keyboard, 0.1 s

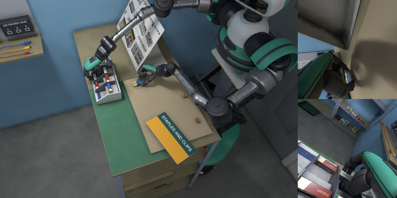R -265 1017 845, 2 100 0, -96 2 -29, 19, tips 15 30 124, 24 63 126, 6 64 125, -10 40 65, -21 38 59. L -16 1038 838, -64 70 -31, 43 -1 -90, 13, tips 15 -27 124, 15 -66 125, 7 -44 69, -10 -40 60, -21 -40 55. Base. Camera 1926, 2 82 57, 100 -3 0

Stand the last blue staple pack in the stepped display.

R> r5 z6 thumb 0 -2 0 index 0 2 0 middle 0 2 0 L> r5 x13 middle 0 0 -1 ring 0 -1 -1
